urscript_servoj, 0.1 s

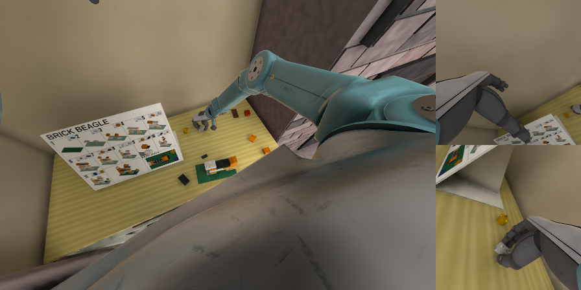R joints 76 19 -146 53 65 8 47, 545 -200 742, 0 0 -100, 80 60 0, 23, tips 16 26 124, 24 63 126, 6 66 125. L joints 98 -13 -37 63 26 -115 43, 542 -31 1322, 0 0 -100, -100 0 0, 96, tips 15 12 123, 21 -106 124, 4 -106 125. Torso joints 379. Base. Camera 100 -34 1416, 40 -25 -88, -53 -85 0
servoj([1.3322, 0.3274, -2.5504, 0.9228, 1.1409, 0.1474, 0.8166]) # right
rq_move(193) # right
set_thumb([0.016, 0.026, 0.124]) # right
set_index([0.024, 0.063, 0.126]) # right
set_middle([0.006, 0.066, 0.125]) # right
servoj([1.7155, -0.2268, -0.6407, 1.1025, 0.4622, -2.0093, 0.7581]) # left
rq_move(0) # left
set_thumb([0.015, 0.012, 0.123]) # left
set_index([0.021, -0.106, 0.124]) # left
set_middle([0.004, -0.106, 0.125]) # left
set_torso([0.379])
set_base([0.000, 0.000, 0.0000])

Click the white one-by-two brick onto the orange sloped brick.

servoj([1.3240, 0.3177, -2.5610, 0.9034, 1.1401, 0.1572, 0.8283]) # right
rq_move(215) # right
set_thumb([0.015, 0.030, 0.124]) # right
set_index([0.024, 0.057, 0.125]) # right
set_middle([0.006, 0.062, 0.125]) # right
servoj([1.7152, -0.2270, -0.6410, 1.1019, 0.4620, -2.0085, 0.7580]) # left
set_base([0.000, 0.000, -0.0001])
